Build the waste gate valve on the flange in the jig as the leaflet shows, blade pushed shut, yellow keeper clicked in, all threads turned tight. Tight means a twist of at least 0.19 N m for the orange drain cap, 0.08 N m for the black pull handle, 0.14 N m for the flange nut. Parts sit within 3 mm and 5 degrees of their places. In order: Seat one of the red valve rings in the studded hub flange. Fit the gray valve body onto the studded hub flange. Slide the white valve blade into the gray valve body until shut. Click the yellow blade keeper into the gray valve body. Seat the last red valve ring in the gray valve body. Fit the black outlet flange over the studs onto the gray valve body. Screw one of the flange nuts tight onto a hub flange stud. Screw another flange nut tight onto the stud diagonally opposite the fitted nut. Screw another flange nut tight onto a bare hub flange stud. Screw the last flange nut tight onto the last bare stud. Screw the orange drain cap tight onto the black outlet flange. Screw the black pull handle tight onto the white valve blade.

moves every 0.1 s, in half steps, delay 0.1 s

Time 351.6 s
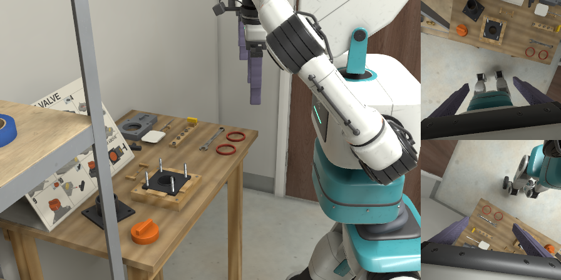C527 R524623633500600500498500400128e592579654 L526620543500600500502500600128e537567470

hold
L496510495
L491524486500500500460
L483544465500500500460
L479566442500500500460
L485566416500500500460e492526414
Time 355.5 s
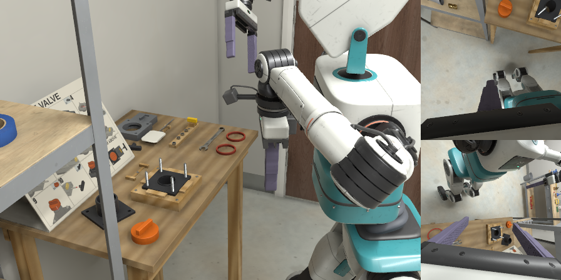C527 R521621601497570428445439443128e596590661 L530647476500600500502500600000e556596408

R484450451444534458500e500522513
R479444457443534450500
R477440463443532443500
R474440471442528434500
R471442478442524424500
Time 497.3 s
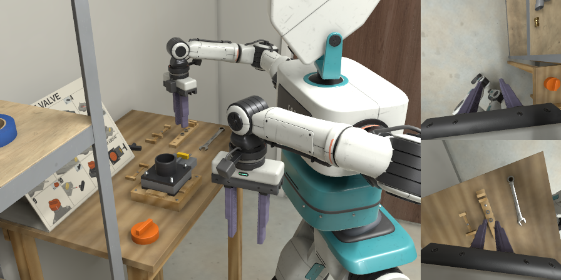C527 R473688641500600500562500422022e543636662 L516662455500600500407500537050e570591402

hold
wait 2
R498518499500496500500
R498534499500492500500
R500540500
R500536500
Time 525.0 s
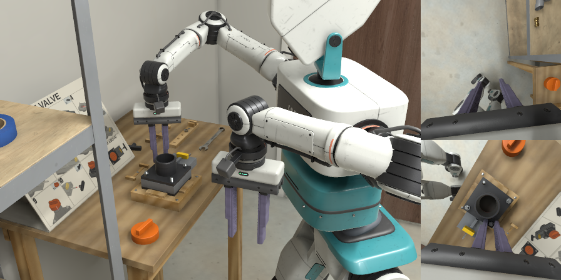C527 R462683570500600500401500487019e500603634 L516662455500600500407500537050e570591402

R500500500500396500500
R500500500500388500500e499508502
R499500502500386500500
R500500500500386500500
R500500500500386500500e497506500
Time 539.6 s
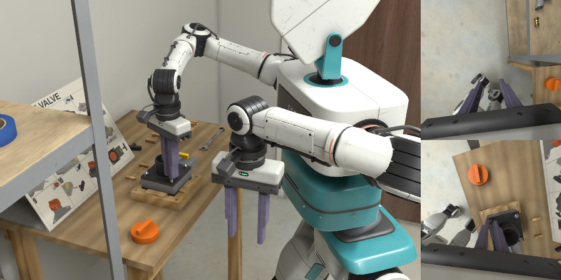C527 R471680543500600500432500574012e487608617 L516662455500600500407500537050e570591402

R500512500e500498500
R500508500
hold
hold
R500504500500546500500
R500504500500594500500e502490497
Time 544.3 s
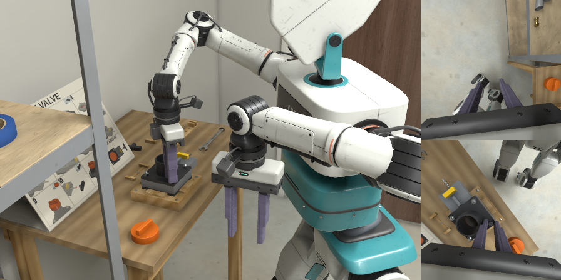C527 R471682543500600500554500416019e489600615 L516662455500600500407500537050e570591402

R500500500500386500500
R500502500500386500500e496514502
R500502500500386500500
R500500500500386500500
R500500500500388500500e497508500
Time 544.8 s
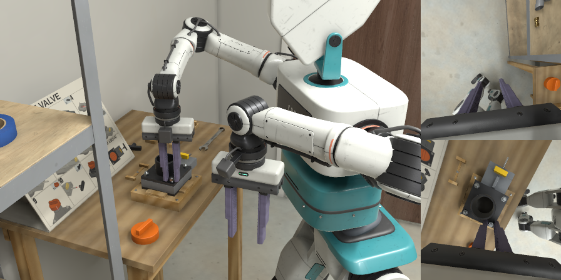C527 R471682543500600500600500509019e488605616 L516662455500600500407500537050e570591402

R500500500500386500500
R500500500500386500500
R500500500500386500500e496516502
R500500500500386500500
R500500500500386500500e499508502
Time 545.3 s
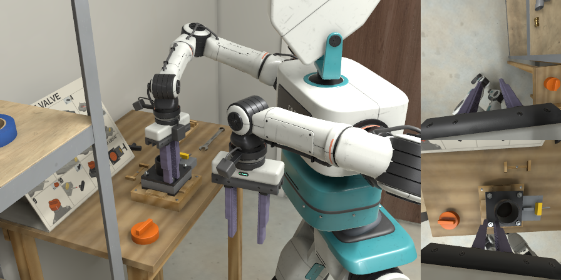C527 R471682543500600500538500593019e487608616 L516662455500600500407500537050e570591402

R500500500500386500500
R500500500500386500500
R500502500498386499500e499508504
R500502500498394499500
R500500500500434500500
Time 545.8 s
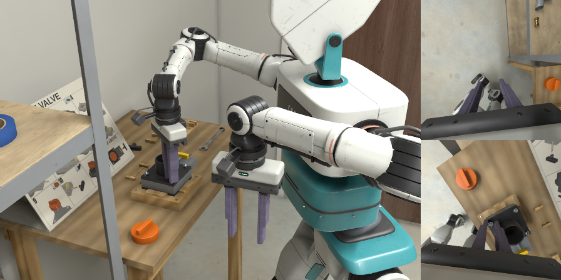C527 R471682543500600500436500577019e487611617 L516662455500600500407500537050e570591402

R500500500500478500481
hold
hold
hold
hold
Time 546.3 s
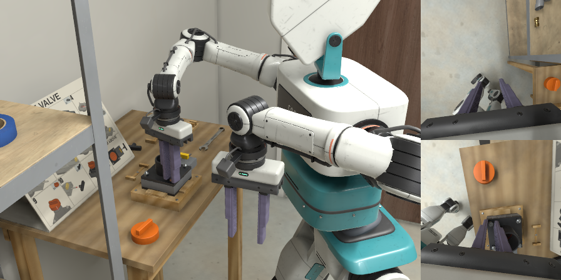C527 R471682543500600500423500563012e486611617 L516662455500600500407500537050e570591402

hold
R500500500500508500500
R500500500500548500500
R500500500500592500500e503488500
R500500500500610500500
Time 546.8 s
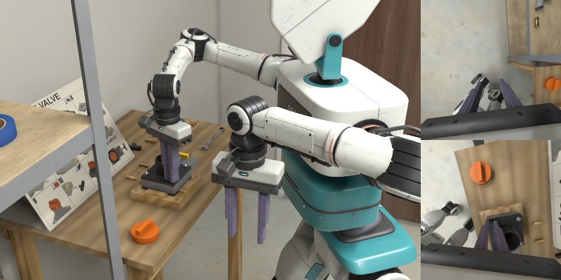C527 R471682543500600500441500581012e487610617 L516662455500600500407500537050e570591402

R500500500502612501500
R499500502502614501500e502486497
R499500502500614500500
R499500502500614500500e502488497
R499500502502614501500
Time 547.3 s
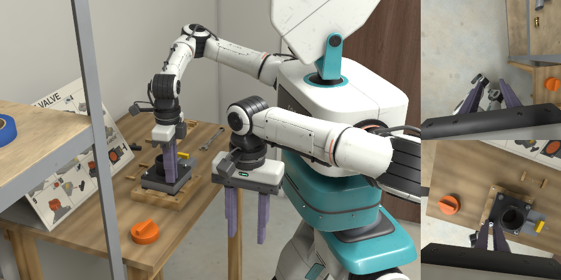C527 R471682543500600500544500590012e487607617 L516662455500600500407500537050e570591402

R499500502502614501500e502486494
R500500503501614498500
R500500503501614498500e504482495
R500500503501614498500
R500500503503614500500
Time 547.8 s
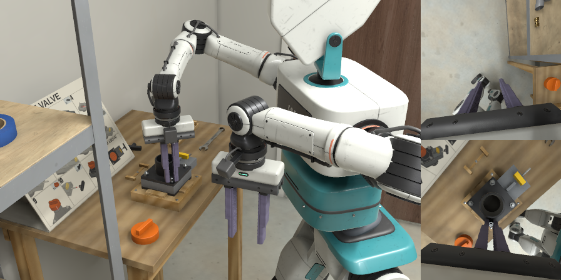C527 R471682543500600499600500502012e488603616 L516662455500600500407500537050e570591402

R500500503503614500500e505480494
R500500503500614500500
R500500503500614500500
R502500501501614498500e505482494
R500500500501614498500
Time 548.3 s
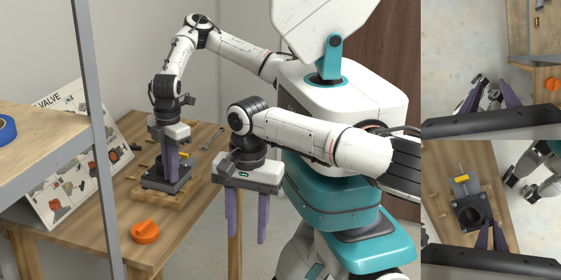C527 R471682543500600500548500412012e489599614 L516662455500600500407500537050e570591402

R500500500500614500500e506480492
R500500500500614500500
R500500500500614500500e506478492
R500500500500614500500
R500500500500614500500e507478490
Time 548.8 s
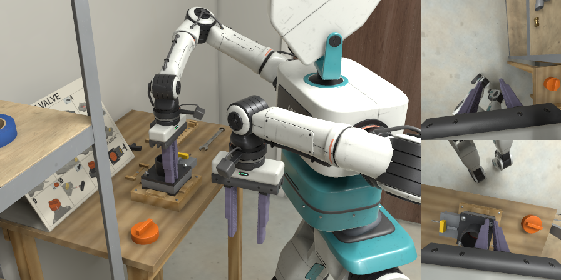C527 R471682543500600500444500417012e491594613 L516662455500600500407500537050e569591402

R500500500500606500500
R500500500500566500500
hold
hold
R500500500500500500500
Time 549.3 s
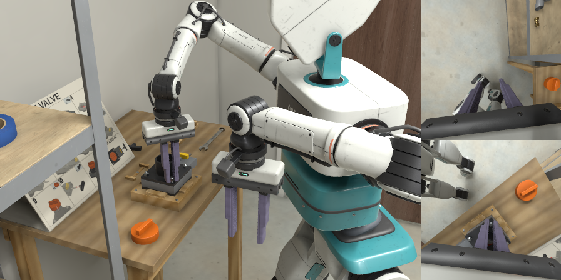C527 R471682543500600500406500465012e492591611 L516662455500600500407500537050e570591402

hold
R500500500500500500510
R500500500500500500507
hold
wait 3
R500500500500492500500
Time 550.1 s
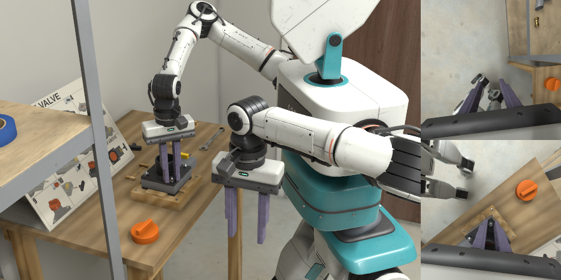C527 R471682543500600500406500465019e492591611 L516662455500600500407500537050e570591402

R500500500500452500500e499506502
R500500500500408500500
R500500500500390500500
R500500500500386500500e492520507
R500500500500386500500
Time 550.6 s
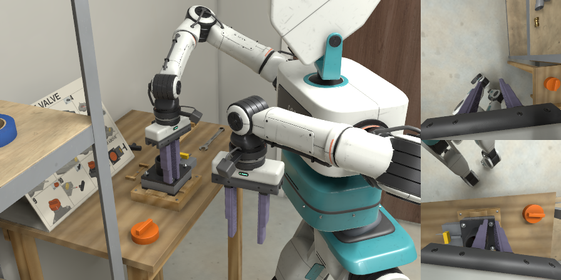C527 R471682543500600500460500408019e491595613 L516662455500600500407500537050e570591402

R500500500500386500500e494518505
R500502500501386498500
R500500500500386500500e495516504
R500500500500386500500
R500500500500386500500
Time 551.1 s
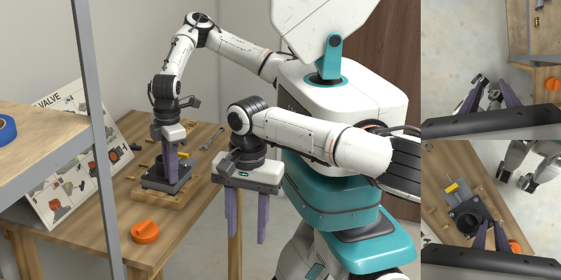C527 R471682543500600500563500422019e489600615 L516662455500600500407500537050e570591402

R500500500500386500500e496514502
R500500500500386500500
R500500500500386500500
R500500500500386500500e496512502
R500500500500386500500
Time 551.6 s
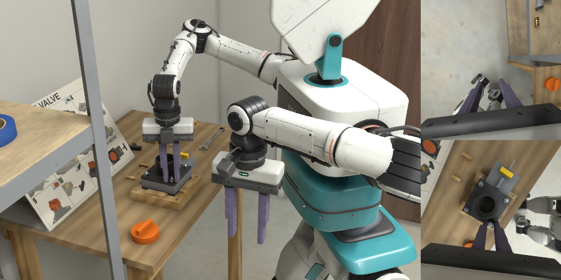C527 R471682543500600500598500520019e488605616 L516662455500600500407500537050e570591402

R500500500500386500500e497510500
R500502500500386500500
R500500500500386500500
R500500500500386500500e497512500
R500500500500386500500
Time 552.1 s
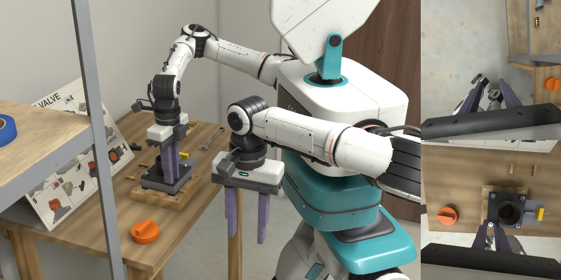C527 R471682543500600500528499596019e487608616 L516662455500600500407500537050e570591402

R500500500498386499500e499508502
R500500500498386499500
R500500500500386500500
R500500500500394500500e499508502
R500500500500436500500
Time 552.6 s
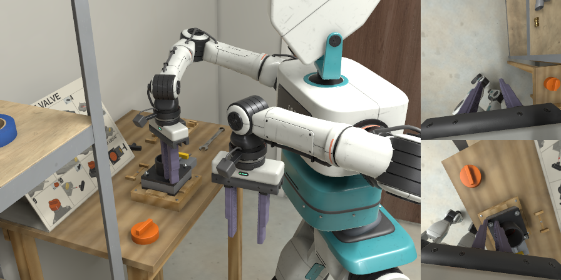C527 R471682543500600500429500570019e486611617 L516662455500600500407500537050e570591402

R500500500500478500481
hold
hold
hold
hold
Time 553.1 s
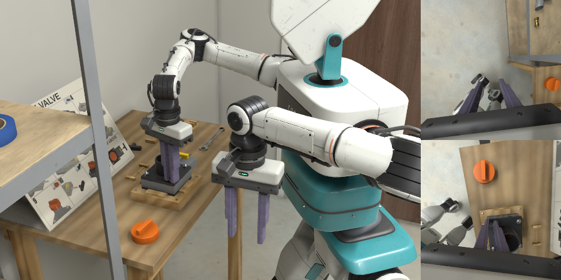C527 R471682543500600500422500563012e486611617 L516662455500600500407500537050e570591402

hold
R500500500500508500500
R500500500500548500500
R500500500500592500500e503488502
R500500500500610500500
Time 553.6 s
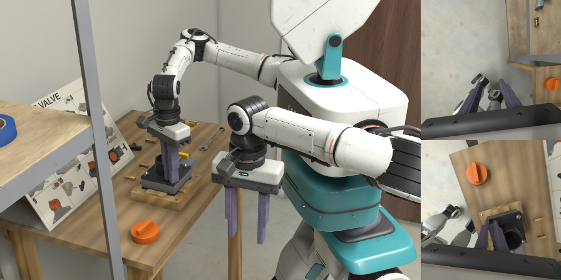C527 R471682543500600500450500587012e487610617 L516662455500600500407500537050e570591402

R500500500500614500500
R500500500500614500500e503488500
R500500500502614501500
R500500500502614501500
R499500502500614500500e504484498
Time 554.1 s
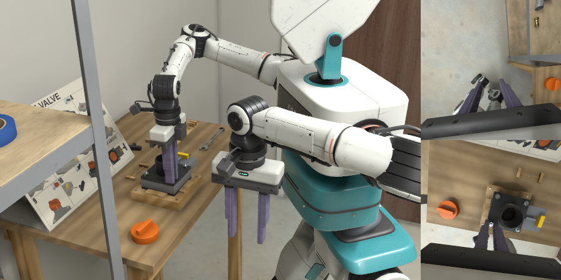C527 R471683543500600500554500584012e487608616 L516662455500600500407500537050e570591402

R499500502500614500500
R499500502502614501500
R500500500501614498500e504484495
R502500501500614500500
R502500501502614501500
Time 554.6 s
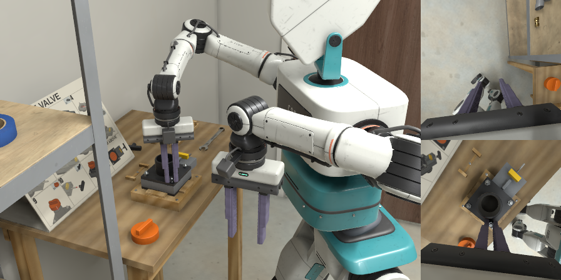C527 R471683543500600500600500491012e488604616 L516662455500600500407500537050e570591402

R499500502501614498500e503482492
R499500502501614498500
R499500502500614500500
R500500500500614500500e505482494
R500500500501614498500
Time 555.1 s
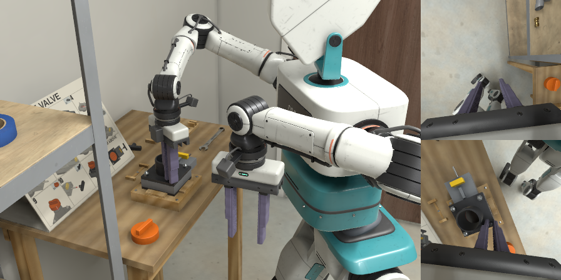C527 R471683543500600500538500408012e489599615 L516662455500600500407500537050e570591402

R500500500501614498500
R500500500500614500500e506480492
R500500500500614500500
R500500500500614500500e507478490
R500500500500614500500
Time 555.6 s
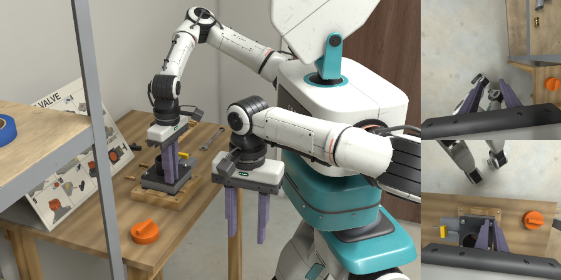C527 R471683543500600500436500424012e491594613 L516662455500600500407500537050e570591402

R500500500500606500500
R500500500500566500500e506484492
hold
hold
hold
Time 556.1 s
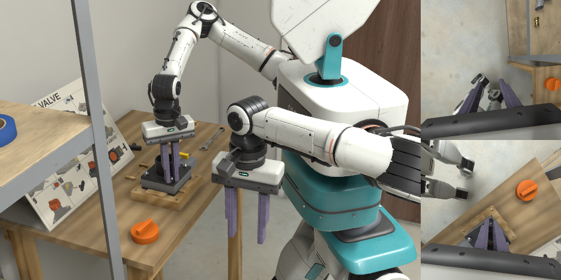C527 R471683543500600500406500465012e492591611 L516662455500600500407500537050e570591402

R500498500500500500510
R500498500500500500507
hold
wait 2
R500500500
R500502500500474500500
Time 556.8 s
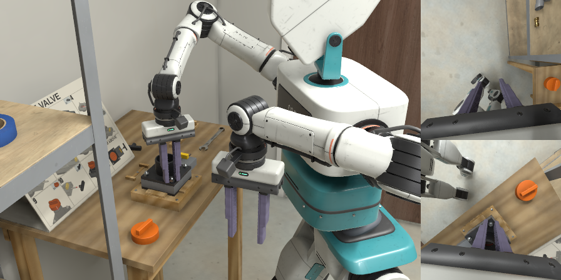C527 R471682543500600500406500465019e492591612 L516662455500600500407500537050e570591402

R500502500500428500500
R500500500500396500500
R500500500500388500500e494518505
R500500500500386500500
R500500500500386500500
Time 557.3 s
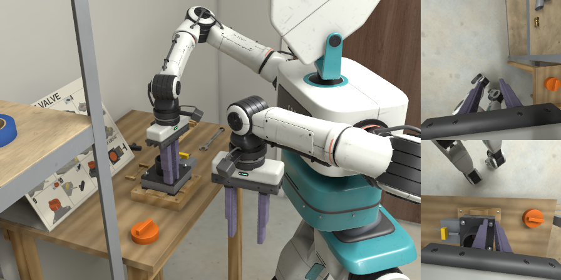C527 R471682543500600500470500405019e490596614 L516662455500600500407500537050e570591402

R500500500500386500500e494518505
R500500500500386500500
R500500500500386500500e496512502
R500502500500386500500
R500500500500386500500
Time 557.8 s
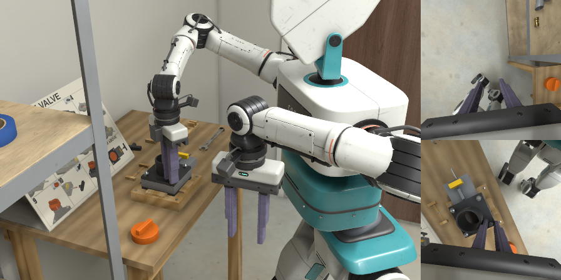C527 R471683543500600500571500430019e489601615 L516662455500600500407500537050e570591402

R500500500500386500500e496514502
R500500500500386500500
R500500500500386500500
R500500503500386500500e498512503
R500500500499386502500
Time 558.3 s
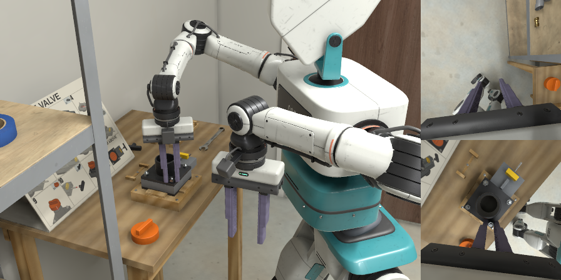C527 R471683544501600500595499530019e488605616 L516662455500600500407500537050e570591402

R501500498499386502500e498510503
R500502500500386500500
R500500500500386500500
R500500500500386500500e497512500
R500500500500386500500
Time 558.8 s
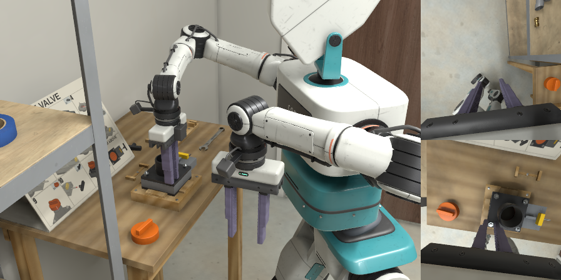C527 R471683543500600500517500599019e487609617 L516662455500600500407500537050e570591402

R500500500500386500500e499506502
R500500500500386500500
R500500500500386500500
R500500500500414500500e500504503
R500500500498460499500
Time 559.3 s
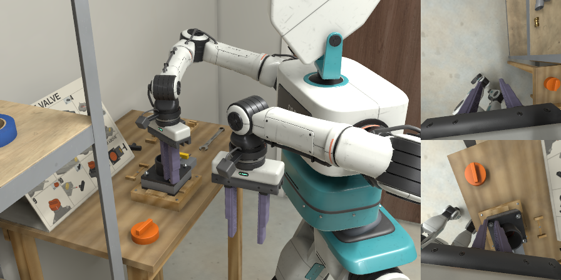C527 R471683543500600500426500567019e486611617 L516662455500600500407500537050e570591402

R500500500500490500481
hold
R500500500500500500500
hold
hold
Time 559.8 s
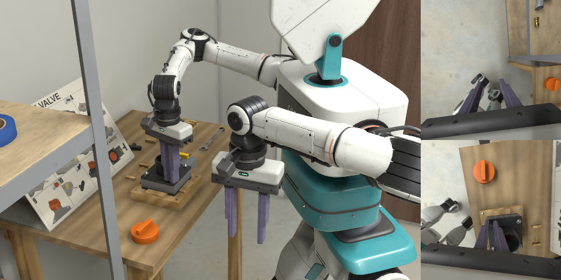C527 R471683543500600500423500563012e486611617 L516662455500600500407500537050e570591402

hold
R500500500500526500500
R500500500500572500500
R500500500500604500500e501492498
R500500500500612500500
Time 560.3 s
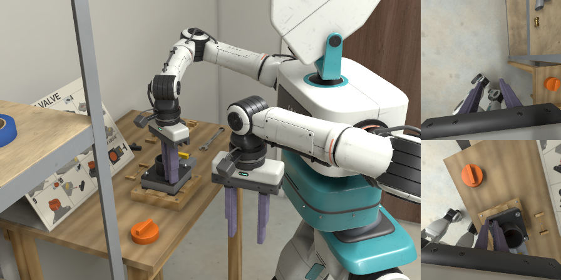C527 R471683543500600500460500592012e487611617 L516662455500600500407500537050e570591402

R500500500500614500500e503486500
R500500500500614500500
R500500500500614500500
R500500500500614500500e504486498
R500500500500614500500
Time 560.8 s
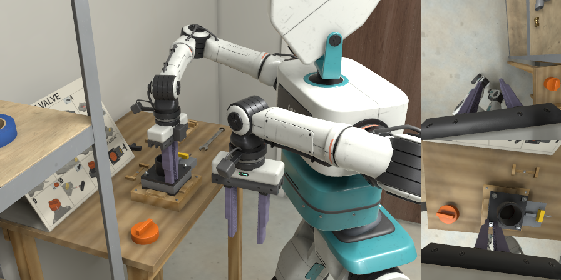C527 R471683543500600500563500578012e487607616 L516662455500600500407500537050e570591402

R500500500500614500500
R500500500500614500500e504482495
R500500500500614500500
R500500500500614500500
R500500500500614500500e504484495
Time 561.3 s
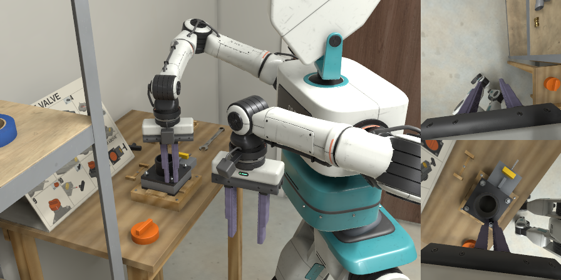C527 R471683543500600500598500480012e488604616 L516662455500600500407500537050e570591402

R500500500501614498500
R502500501501614498500
R502500501500614500500e505482494
R500500500500614500500
R500500500500614500500
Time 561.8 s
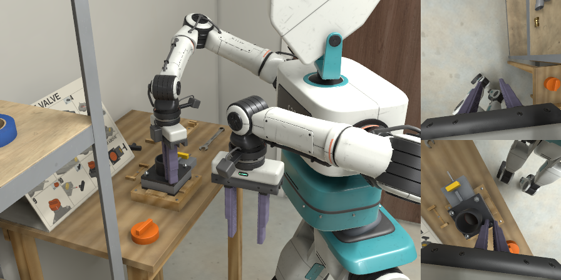C527 R471683543500600500528500404012e489599615 L516662455500600500407500537050e570591402

R500500500500614500500e506480492
R500500500500614500500
R500500500500614500500e507478490
R500500500500614500500
R500500500500614500500
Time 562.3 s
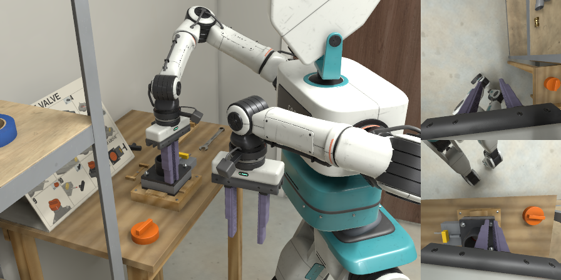C527 R471683543500600500428500431012e491594613 L516662455500600500407500537050e570591402

R500500500500588500500e506482489
R500500500500542500500
hold
hold
R500500500500498500510
R500500500500500500507
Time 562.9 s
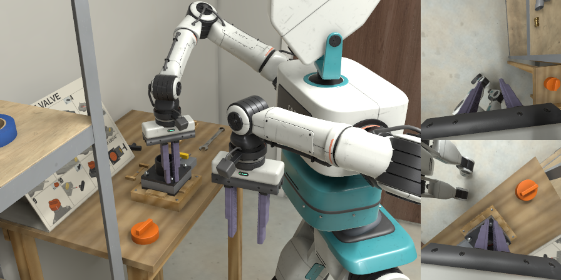C527 R471683543500600500406500465012e492591612 L516662455500600500407500537050e570591402

hold
hold
R500500500500490500500
R500500500500450500500
R500500500500408500500e492520507
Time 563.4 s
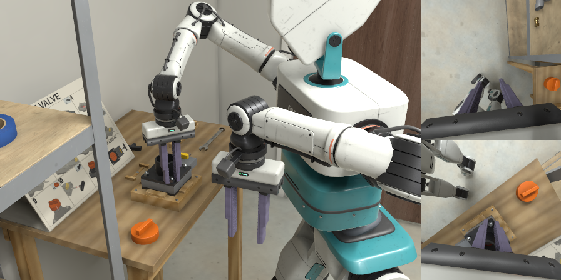C527 R471683543500600500413500450019e491593612 L516662455500600500407500537050e570591402

R500500500500390500500
R500500500500388500500e494518505
R500500500501386498500
R500500500500386500500
R500500500500386500500e495516506
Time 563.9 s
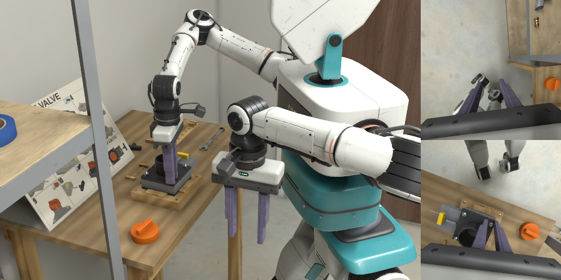C527 R471683543500600500502500400019e490599614 L516662455500600500407500537050e570591402

R500500500500386500500
R498500499500386500500e496514502
R500502500500386500500
R500500500500386500500
R500500500500386500500e496512502
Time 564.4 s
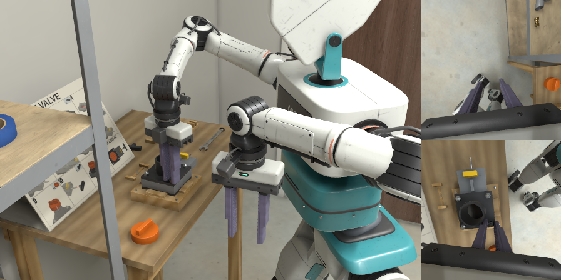C527 R471683543500600500590500456019e488603616 L516662455500600500407500537050e570591402

R500500500500386500500
R500500500500386500500
R500500500500386500500e498512503
R500500500500386500500
R500500500500386500500e497510500
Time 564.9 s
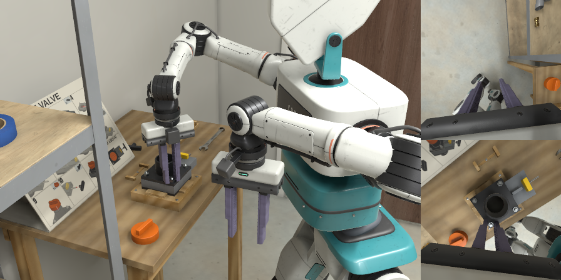C527 R471683543500600500580500559019e487607616 L516662455500600500407500537050e570591402

R500500500500386500500
R500500500500386500500e498510503
R500500500500386500500
R500500500500386500500e499510504
R500502500498386499500
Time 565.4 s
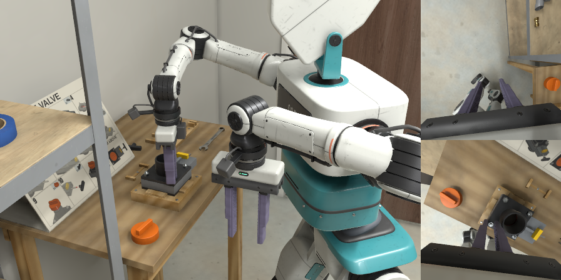C527 R471683543500600501484499599019e487610616 L516662455500600500407500537050e570591402

R500500500498386499500e499510504
R499500502500394500500
R500500500499436502500
R501500498500478500481
hold
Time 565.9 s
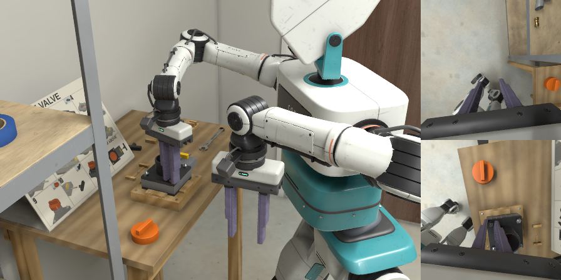C527 R471683543500600500422500563019e486612617 L516662455500600500407500537050e570591402

R500500500
hold
hold
hold
R500500500500508500500
R500500500500546500500e502494501
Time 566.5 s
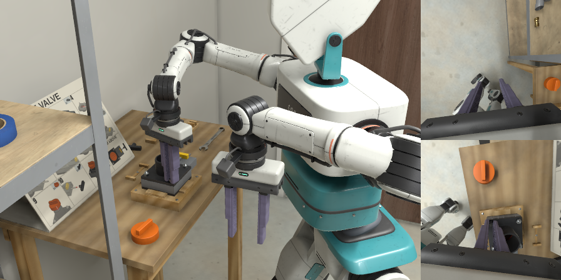C527 R471683543500600500423500564012e486612617 L516662455500600500407500537050e570591402

R500500500500584500500
R500500500500602500500e503488500
R500500500500606500500
R500500500500606500500
R500500500500606500500e503486500
